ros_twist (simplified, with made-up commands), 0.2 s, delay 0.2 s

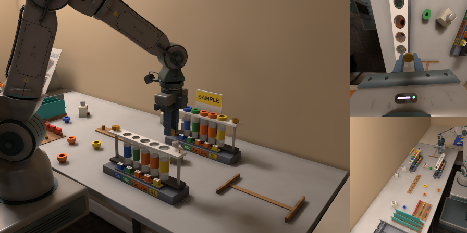R 401 -241 200, 0 0 -100, 100 7 0, 25. Base. Camera -361 -819 582, 76 56 -33, 60 -80 2

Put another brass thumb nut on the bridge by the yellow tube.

twist: {linear: {x: -0.049, y: -0.093, z: -0.032}, angular: {x: 0.01, y: -0.02, z: 0.99}}
gripper: {position: 0.014}
cmd_vel: {linear: {x: 0.000, y: 0.000}, angular: {z: 0.00}}
